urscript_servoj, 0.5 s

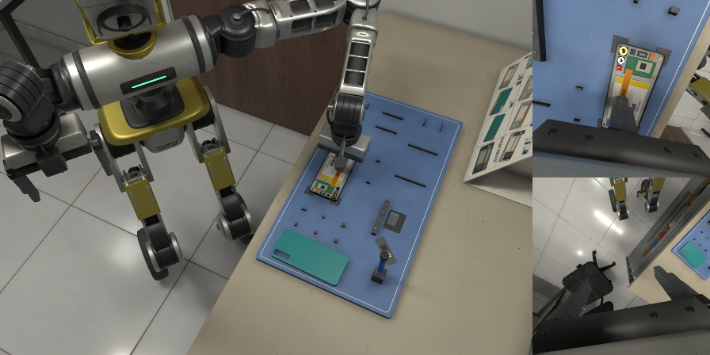R joints 155 36 -120 95 -41 101 -131, 359 -183 381, 0 0 -100, 0 100 0, 110. L joints 73 88 -84 124 -97 81 -13, 321 365 33, 0 0 -100, -76 -65 0, 0. Torso joints 344. Base. Camera 910 -45 1059, -52 19 -83, 40 92 -4
servoj([2.7059, 0.6352, -2.1019, 1.6494, -0.7083, 1.7643, -2.2900]) # right
rq_move(0) # right
servoj([1.2656, 1.5292, -1.4636, 2.1632, -1.6943, 1.4155, -0.2241]) # left
rq_move(255) # left
set_torso([0.344])
set_base([0.000, 0.000, 0.0000])

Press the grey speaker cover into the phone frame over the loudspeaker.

servoj([2.7066, 0.6345, -2.1015, 1.6476, -0.7077, 1.7658, -2.2907]) # right
servoj([1.3779, 1.3487, -1.4946, 1.9162, -1.6435, 1.4148, -0.0465]) # left
rq_move(190) # left
set_base([0.000, 0.000, 0.0001])
